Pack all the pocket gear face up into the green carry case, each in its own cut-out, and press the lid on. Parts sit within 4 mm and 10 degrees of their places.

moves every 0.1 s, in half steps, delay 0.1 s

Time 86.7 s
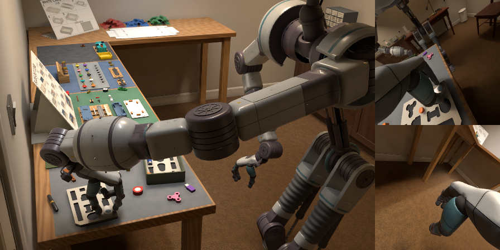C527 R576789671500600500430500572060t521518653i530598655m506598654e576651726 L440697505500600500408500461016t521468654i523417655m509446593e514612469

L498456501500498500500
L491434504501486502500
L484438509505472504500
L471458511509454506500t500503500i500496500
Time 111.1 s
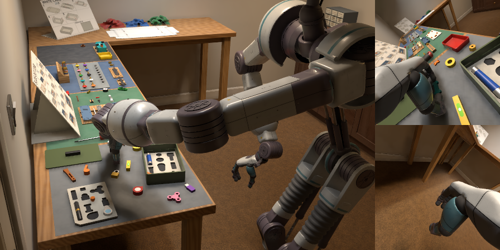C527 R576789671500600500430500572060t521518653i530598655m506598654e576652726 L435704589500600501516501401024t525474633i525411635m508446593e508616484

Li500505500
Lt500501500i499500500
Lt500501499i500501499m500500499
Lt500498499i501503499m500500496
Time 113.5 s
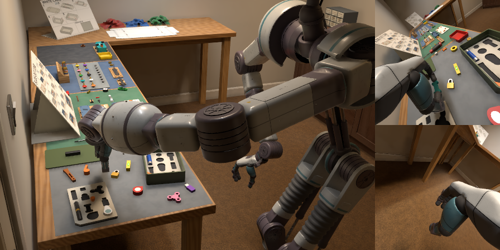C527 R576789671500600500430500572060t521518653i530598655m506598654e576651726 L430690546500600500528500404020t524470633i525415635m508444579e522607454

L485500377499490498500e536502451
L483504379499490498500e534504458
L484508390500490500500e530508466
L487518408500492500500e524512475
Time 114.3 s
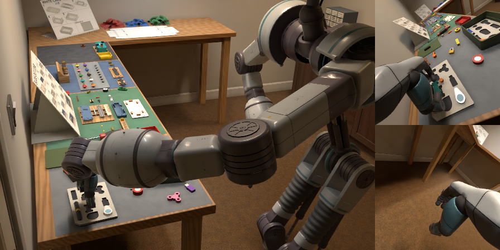C527 R576789671500600500430500572060t521518653i530598655m506598654e576652726 L425694509500600501538501407020t524470633i525415635m508444579e531611443

L500504500
hold
hold
hold
L498516501
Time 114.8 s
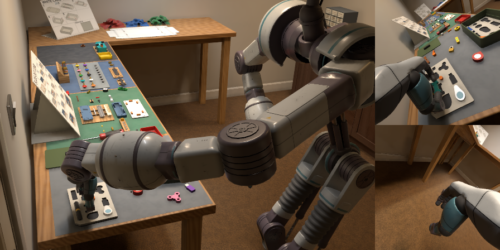C527 R576789671500600500430500572060t521518653i530598655m506598654e576652726 L425696509500600500538500407020t524470633i525415635m508444579e531611444

L497532502500502500500
L498534501
L497520500
L500512497
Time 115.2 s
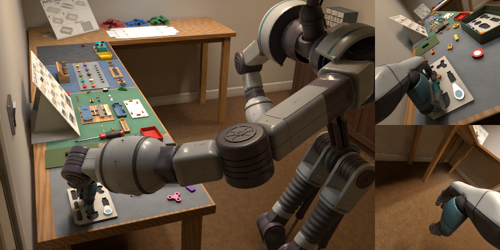C527 R576789671500600500430500572060t521518653i530598655m506598654e576651726 L424701509500600500537500407020t524470633i525415635m508444579e530615446

L502508499
hold
L500500500
hold
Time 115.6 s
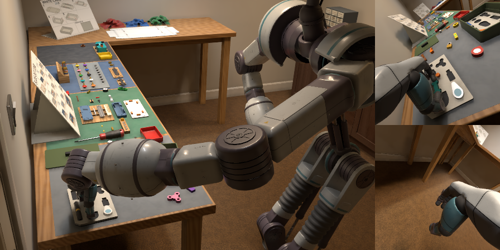C527 R576789671500600500430500572060t521518653i530598655m506598654e576651726 L424702509500600500537500407020t524470633i525415635m508444579e530616446

hold
hold
L500502500
L500504500
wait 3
L500500500
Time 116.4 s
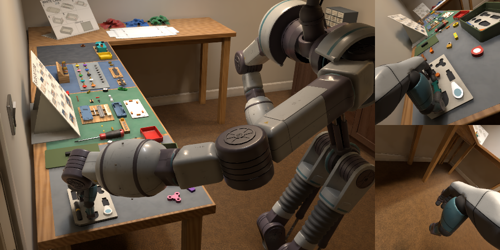C527 R576789671500600500430500572060t521518653i530598655m506598654e576652726 L424702509500600500537500407020t524470633i525415635m508444579e530616446

L498496501
L497496502500502500500
L496498505
hold
L500502503
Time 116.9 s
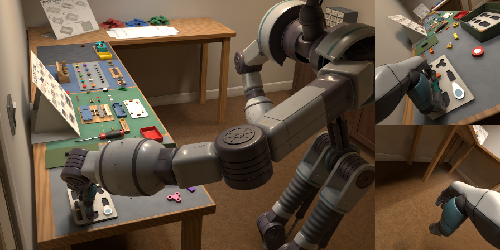C527 R576789671500600500430500572060t521518653i530598655m506598654e576652726 L424702510500600500536500407020t524470633i525415635m508444579e530616447

L498504501
hold
L501504502
hold
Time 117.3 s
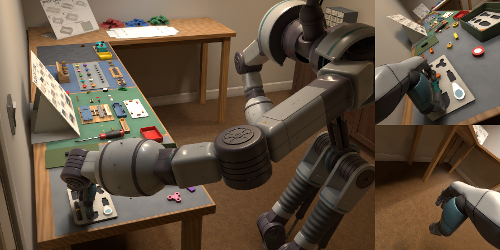C527 R576789671500600500430500572060t521518653i530598655m506598654e576651726 L424702510500600500536500407020t525470633i525415635m508444579e529616447

L500502500
hold
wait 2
L500500500t500498499
Lt500499500i500501500
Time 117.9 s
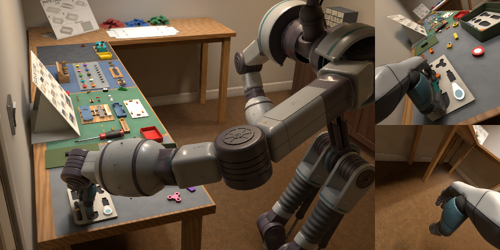C527 R576789671500600500430500572060t521518653i530598655m506598654e576652726 L424702510500600500536500407020t525470633i525415635m508444579e529616447

Lt500501500i500499500
hold
Lt500501500i500499500
Lt500501500i500499500
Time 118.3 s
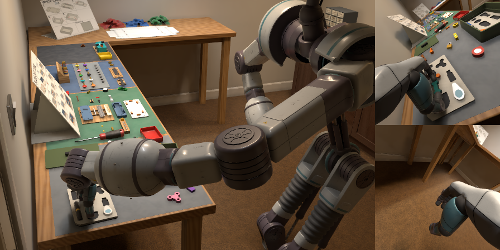C527 R576789671500600500430500572060t521518653i530598655m506598654e576652726 L424702510500600500536500407022t524471633i525413635m508444579e530616447

Lt500504500i499497500
Lt500504500i499496500
hold
Lt500501500
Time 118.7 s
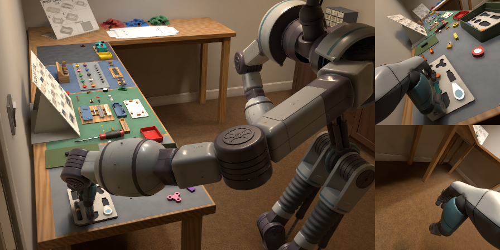C527 R576789671500600500430500572060t521518653i530598655m506598654e576652726 L424702510500600500536500407027t524475633i525410634m508444579e530616447

Lt500499500
Li500499500
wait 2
L500480500e499482496
L503458500500502500500e500470490
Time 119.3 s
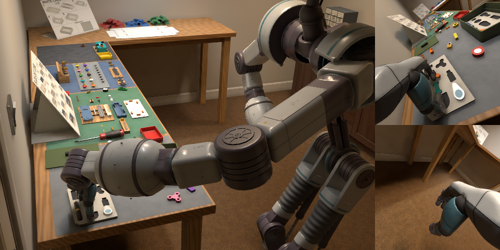C527 R576789671500600500430500572060t521518653i530598655m506598654e576652726 L424701510500600500536500407027t524474633i525409634m508444579e529615446

L512436503500512500500i500501501m500501504e504464485
L530436508500524500500t500501500i500500501m500500507e505472484
L555454514500544500500m500500507e508484487
L576480519499560498500i500499500m500500507e505498494
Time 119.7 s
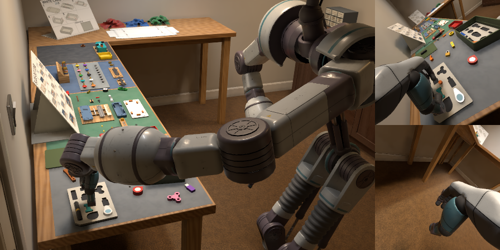C527 R576789671500600500430500572060t521518653i530598655m506598654e576651726 L430689511499600500520500402028t524475633i525409635m508444585e531609443

L587500521500568497500m500501506e502508499
L587502521500570497500m500501505e498506501
L588500522499572496500m500501503e495502506
L589502524499572496500m500500502e491502509
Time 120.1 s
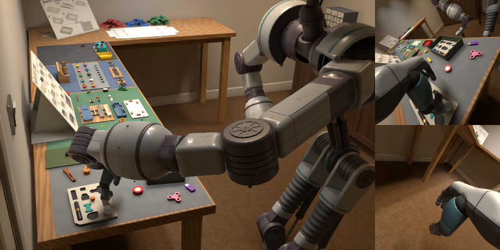C527 R576789671500600500430500572060t521518653i530598655m506598654e576652726 L448689516499600500471499404028t524475633i525408635m508446592e532610442

L587500523499572496500e491498509
L587500521499570496500e491496509
L588502522499570496500e491496509
L588502522499572496500e491494511
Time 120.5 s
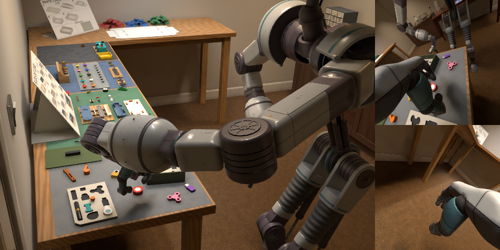C527 R576789671500600500430500572060t521518653i530598655m506598654e576652726 L466689520499600500428499430028t524475633i525408635m508445593e531609443

L588502522499572496500e489494513
L583500521499568498500e490492510
L580508521498560497500e491498509
L570514518498548497500e491504509
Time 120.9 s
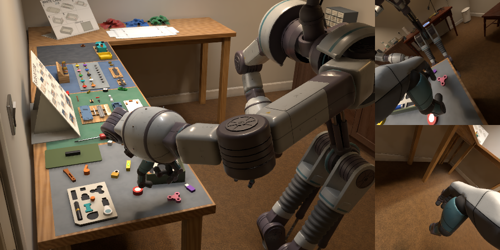C527 R576789671500600500430500572060t521518653i530598655m506598654e576651726 L481689524499600500406499467028t524475633i525408635m508445593e530608444

L549520513500530497500e498508507
L530524508500514497500
L514514502
L507510502
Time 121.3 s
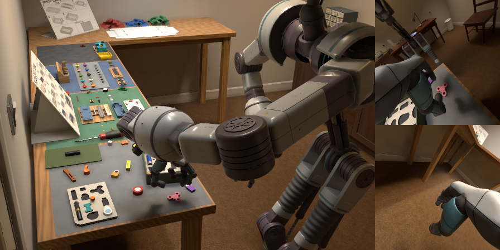C527 R576789671500600500430500572060t521518653i530598655m506598654e576651726 L490693526500600500401500485028t524475633i525408635m508445593e530610445

hold
L500500500
hold
hold
L500520497
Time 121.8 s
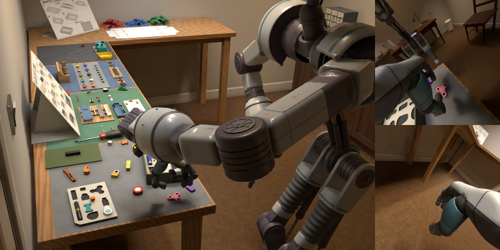C527 R576789671500600500430500572060t521518653i530598655m506598654e576651726 L491693526500600500401500485028t524475633i525408635m508445593e530610445

L501538494
L504548495
L500542497e499516506
L500532500
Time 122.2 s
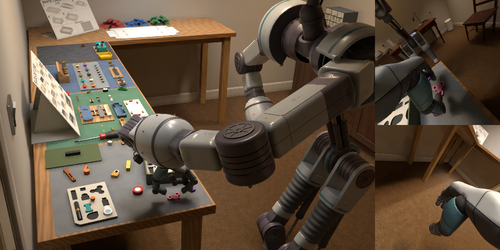C527 R576789671500600500430500572060t521518653i530598655m506598654e576651726 L491701525500600500401500485028t524475633i525408635m508445593e530614446

L500520500
L500510500
L500506500
hold
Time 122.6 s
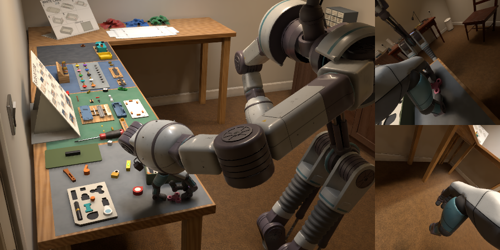C527 R576789671500600500430500572060t521518653i530598655m506598654e576651726 L491704525500600500401500485028t524475633i525408635m508445593e530615446

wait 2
L500500500
L500496500t500498500i500501501
Lt500495500i500504501
Lt500495500i501505500
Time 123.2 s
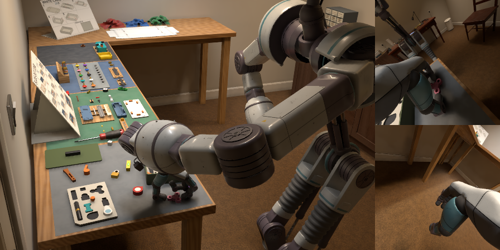C527 R576789671500600500430500572060t521518653i530598655m506598654e576651726 L491704525500600500401500485026t524474633i525409635m508445593e530615446

Lt500496500i501505500
Lt500497500i501505500
Li500505500
Lt500502500i500501500
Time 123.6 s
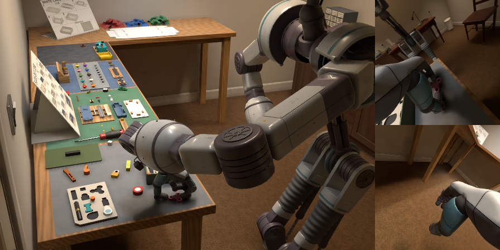C527 R576789671500600500430500572060t521518653i530598655m506598654e576651726 L491704526500600500401500485019t524470634i526415635m508445593e530615446

Lt500500499i500502499m500500498
Lt500498498i500503498m500501496
hold
Lt500496499i500504499m500500496
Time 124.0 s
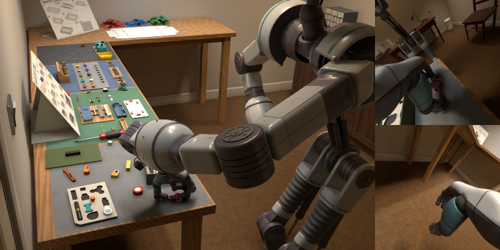C527 R576789671500600500430500572060t521518653i530598655m506598654e576651726 L491704525500600500401500485018t524470633i526417635m508446590e530615446

Lm500500496
Lt500498500i500503500m500500496
Lt500499500i500502500m500500496
Lm500499498
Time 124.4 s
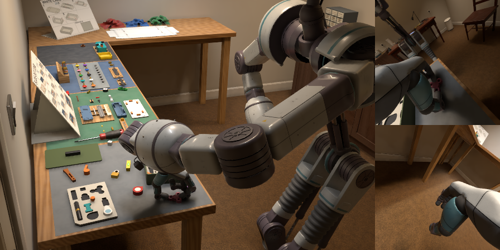C527 R576789671500600500430500572060t521518653i530598655m506598654e576651726 L491704525500600500401500485017t524468633i525416636m508446585e530615446

L500498500
L500478500m500500501
L499456498
L493434498500488500500e505464484
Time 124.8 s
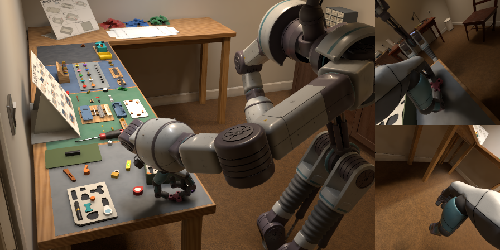C527 R576789671500600500430500572060t521518653i530598655m506598654e576651726 L491699525500600500401500485017t524469633i525417636m508446584e530613445

L488428494500474500500e512464476
L476448490500454500500e519478471
L465482489500440500500i501503498e524498472
L451502494502432499500m500500499e522508479
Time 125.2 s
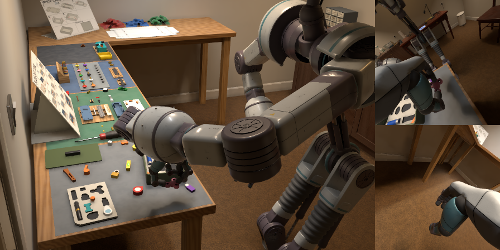C527 R576789671500600500430500572060t521518653i530598655m506598654e576652726 L486689524500600499410500457017t524469633i526417635m508446585e534608440

L440500502503430500500t500498499m500499498e517508485
L429502512501430502500m500499497e510510493
L421502521501430502500i500503499m500499497e500510500
L412502529500430503500t500496498i500505499m500500497e491506509
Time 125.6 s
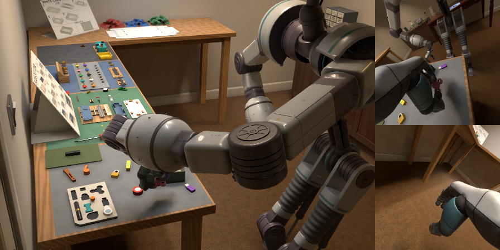C527 R576789671500600500430500572060t521518653i530598655m506598654e576651726 L472689526501600500441500419017t524468634i526417634m508445582e535610439

L408502533500430503500e488504514
L409500532501432504500e489500513
L414502525502432503500e493498508
L423502519501430504500e497494502
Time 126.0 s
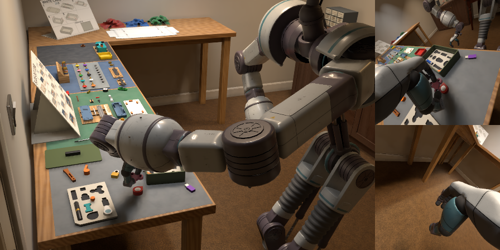C527 R576789671500600500430500572060t521518653i530598655m506598654e576652726 L454689532502600499487500401017t524468634i526417635m508445580e532610442

L431500514501430504500e500484497
L438500506501430504500e504476492
L446502500501430504500e503468490
L454500494501432504500e502458489
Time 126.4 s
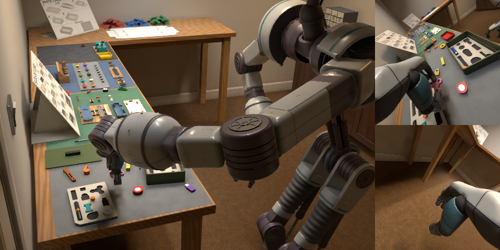C527 R576789671500600500430500572060t521518653i530598655m506598654e576651726 L441690534502600499536499407017t524468634i526417635m508445580e531605442

L459498491501434504500e498450494
L459506488501438504500m500499499e492454503
L460514490501446504500e487464512
L467526492500464503500
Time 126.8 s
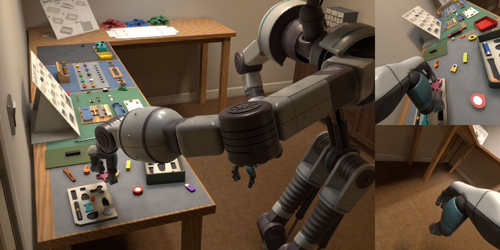C527 R576789671500600500430500572060t521518653i530598655m506598654e576651726 L432691532501600501572500431017t524468634i526417635m508444579e530597443

L475532493500482503500
L485526496
L493512498
L497500500
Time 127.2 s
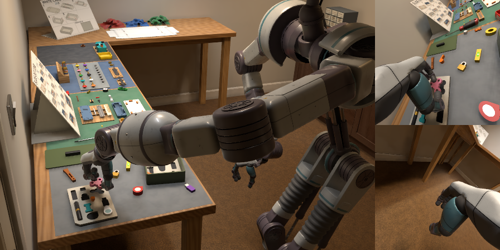C527 R576789671500600500430500572060t521518653i530598655m506598654e576651726 L429695531500600501578500437017t524468634i526417635m508444579e528598445

L500500500498500501500
hold
L500500500
L502502499500498500500
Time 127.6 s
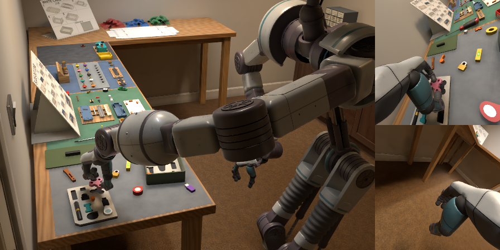C527 R576789671500600500430500572060t521518653i530598655m506598654e576651726 L429695531500600500578500437017t524468634i526417635m508444579e528598445

L503510500500492500500
L507518502500486500500
L506524505500488500500
L503526500e496508505
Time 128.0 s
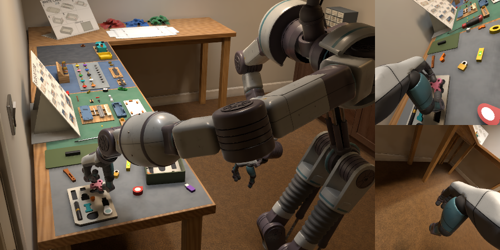C527 R576789671500600500430500572060t521518653i530598655m506598654e576651726 L430698531500600500582500443017t524468634i526417635m508444579e528599445

L500522500
L500516500
L501508502
L500508500
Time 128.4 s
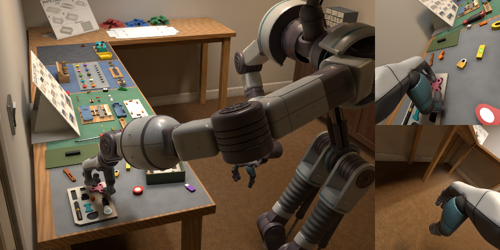C527 R576789671500600500430500572060t521518653i530598655m506598654e576651726 L430701531500600500582500443017t524468633i526417635m508444579e527600446

L500508500
hold
hold
hold
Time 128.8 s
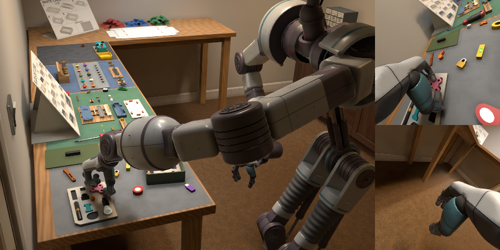C527 R576789671500600500430500572060t521518653i530598655m506598654e576651726 L430702531500600500582500443017t524468633i526417635m508444579e527600446

L500502500
L500498500
L499498506500496500500
L497498510501492502500
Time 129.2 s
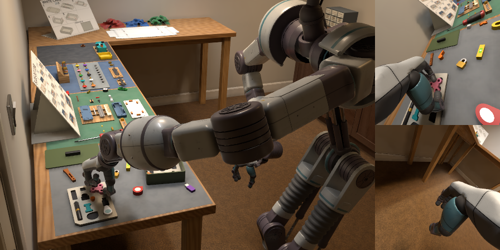C527 R576789671500600500430500572060t521518653i530598655m506598654e576651726 L429701531500600500583500444017t524468633i526417635m508444579e527600446

L499502508
L500504503
L500506500
L500508500
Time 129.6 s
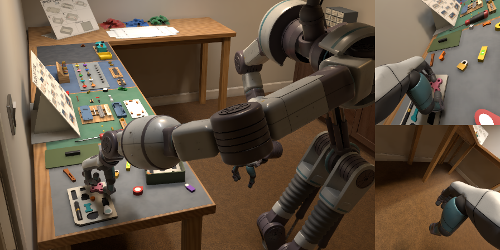C527 R576789671500600500430500572060t521518653i530598655m506598654e576651726 L429701532500600500584500446017t524468633i526417635m508444579e527601446

hold
hold
hold
hold
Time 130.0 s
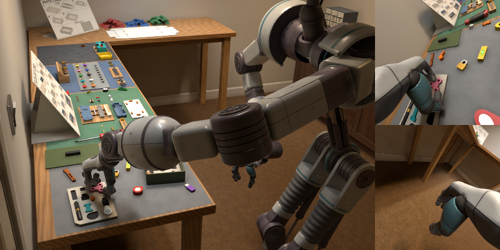C527 R576789671500600500430500572060t521518653i530598655m506598654e576651726 L429702533500600500584500446017t524468633i526417635m508444579e527601446

hold
L500502500t500498499i501504499
Lt500499500i500502500
Lt500501500i500499500
hold
Lt500501500
